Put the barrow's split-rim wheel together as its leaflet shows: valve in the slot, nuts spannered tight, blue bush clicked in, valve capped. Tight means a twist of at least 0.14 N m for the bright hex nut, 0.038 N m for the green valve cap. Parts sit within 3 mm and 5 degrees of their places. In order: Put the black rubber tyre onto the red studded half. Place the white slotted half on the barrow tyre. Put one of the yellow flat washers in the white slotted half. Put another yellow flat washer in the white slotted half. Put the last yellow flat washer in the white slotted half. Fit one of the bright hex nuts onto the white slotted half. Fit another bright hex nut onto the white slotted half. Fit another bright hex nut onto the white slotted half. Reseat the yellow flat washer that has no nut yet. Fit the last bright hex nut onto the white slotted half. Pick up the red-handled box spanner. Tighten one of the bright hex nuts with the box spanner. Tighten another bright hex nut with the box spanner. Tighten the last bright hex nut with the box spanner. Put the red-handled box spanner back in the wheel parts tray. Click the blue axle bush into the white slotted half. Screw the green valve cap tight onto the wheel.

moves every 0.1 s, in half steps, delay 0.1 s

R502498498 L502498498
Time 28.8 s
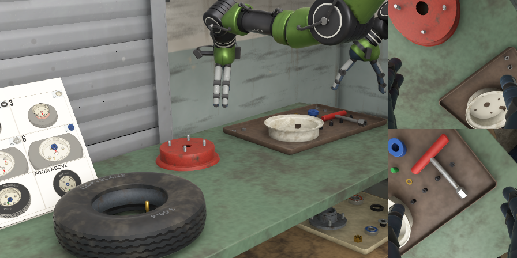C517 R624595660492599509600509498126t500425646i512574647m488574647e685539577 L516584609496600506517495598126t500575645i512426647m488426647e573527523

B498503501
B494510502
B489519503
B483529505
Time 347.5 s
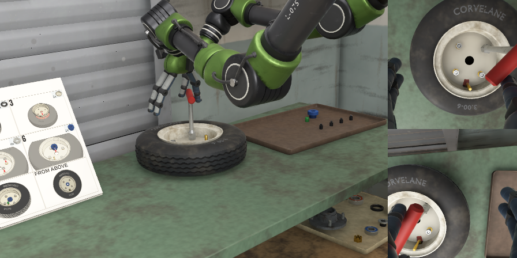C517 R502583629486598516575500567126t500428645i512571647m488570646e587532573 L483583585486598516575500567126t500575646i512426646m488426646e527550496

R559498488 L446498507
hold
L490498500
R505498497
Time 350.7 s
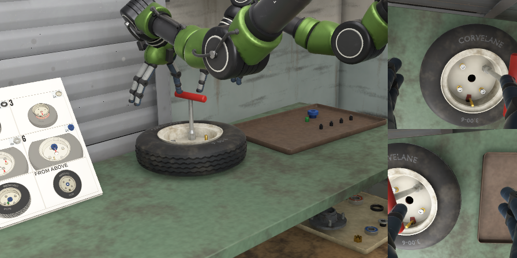C517 R511577623486598516575500566125t500429645i512571647m488570646e594543568 L474577592486598516575500567126t500575646i512426646m488426646e520540503

R411522474 L596524519
R454550483 L553552511
R508550519 L499550476
R547532551 L456532444
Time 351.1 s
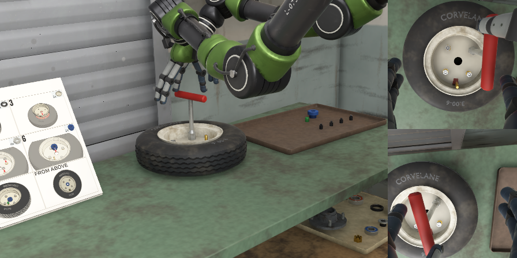C517 R496579622487598515575499566125t500429645i512571647m488570646e584530570 L489579592486598516575500567126t500575646i512426646m488426646e529548501

R580512551 L421510445
R599502526 L406504469
R600500481 L404498512
R589498445 L416498550
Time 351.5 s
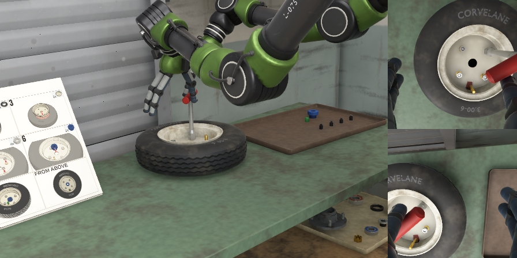C517 R505583629486598516575500566125t500429645i512571647m488570646e590535572 L480583585486598516575500567126t500575646i512426646m488426646e525549497

R556500417 L449496580
R526496407 L480494588
R505484446 L500480547
R494466501 L511464492
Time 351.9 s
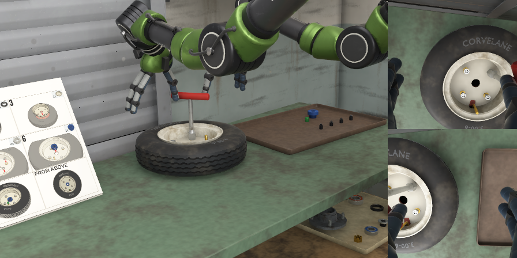C517 R516583619486598516575500566125t500429645i512571647m488570646e599549564 L469583595487598515575500567126t500575646i512426646m488426646e516535506

R464454551 L542454444
R426452567 L579454428
R393466537 L612468458
R382486494 L624488499
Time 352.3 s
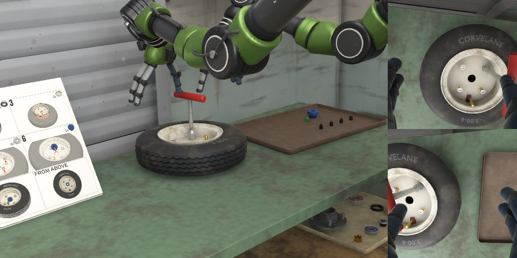C517 R511577622486598516575500566125t500429645i512571647m488570646e594543567 L474577592486598516575500567126t500575646i512426646m488426646e520540503

R411522474 L596524519
R453550481 L553552511
R506550519 L499550476
R547532551 L456532444
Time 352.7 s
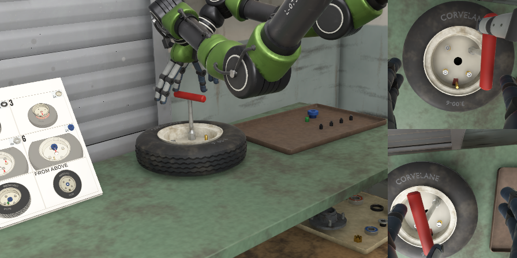C517 R496579622487598515575499566125t500429645i512571647m488570646e584530570 L489579592486598516575500567126t500575646i512426646m488426646e529548501

R580512553 L421510445
R601504526 L405504467
R600500481 L404498512
R589500445 L416498550
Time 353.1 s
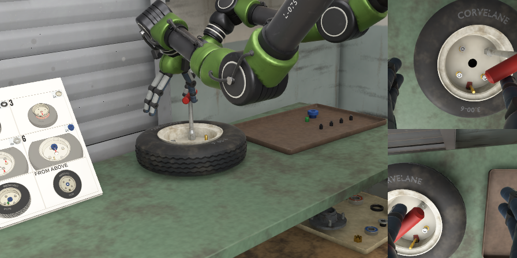C517 R505583629486598516575500566125t500429645i512571647m488570646e590535572 L480583585486598516575500567126t500575646i512426646m488426646e525549497

R556498417 L449496580
R526496407 L480494588
R505482446 L500480547
R494468501 L511464492
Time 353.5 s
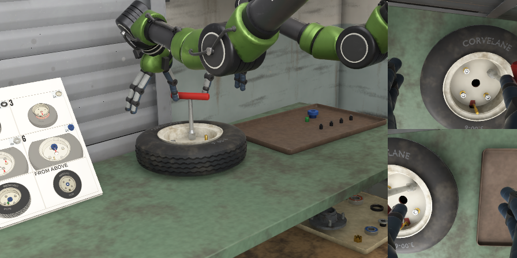C517 R516583619486598516575500566125t500429645i512571647m488570646e599549564 L469583595487598515575500567126t500575646i512426646m488426646e516535506

R462456551 L542454444
R426454567 L579454428
R393464535 L612468458
R382486494 L624490499
